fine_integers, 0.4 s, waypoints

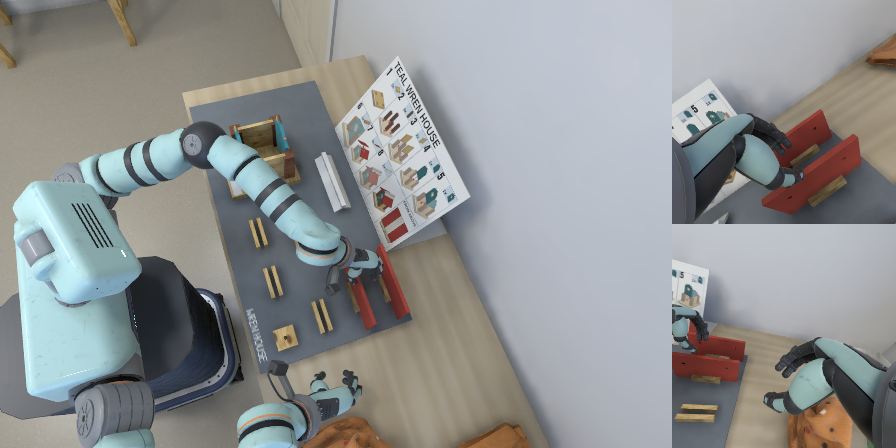R 487 -299 265, 19 41 -89, 91 -42 0, 30, tips 12 18 104, 20 60 105, 6 61 105. L 627 -125 166, 0 -26 -97, -100 0 0, 29, tips 12 -19 104, 18 -60 105, 3 -60 106. Base. Camera 419 -295 1044, 20 33 -92, 94 -33 9
48674,-29872,26482,-23888,-15252,-5669,2993,1231,1802,10422,2048,6018,10495,564,6093,10493,62686,-12526,16555,20805,-20807,2762,2873,1247,-1876,10430,1815,-6026,10514,332,-5992,10551,0,0,0

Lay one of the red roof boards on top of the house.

48710,-29877,26458,-23883,-15241,-5663,3021,1241,1777,10424,2046,6024,10493,561,6100,10489,62717,-12010,13760,20907,-20738,2738,2853,1269,-1896,10435,1812,-6030,10511,335,-5997,10547,3,-14,-1
